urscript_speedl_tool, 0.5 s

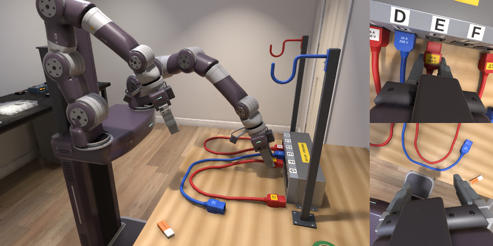R -54 304 760, 34 94 7, 22 -1 -98, 94. L 294 482 800, 41 91 -12, -29 0 -96, 33. Base. Camera 540, -1 37 93, 100 3 0

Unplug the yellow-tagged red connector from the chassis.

speedl(in_tool([0.000, 0.000, 0.000, 0.00, 0.00, 0.00]), a=5) # right
rq_move(0) # right
speedl(in_tool([-0.029, 0.034, 0.060, 0.00, 0.00, 0.00]), a=5) # left
rq_move(254) # left
set_base([0.000, 0.000, 0.000])
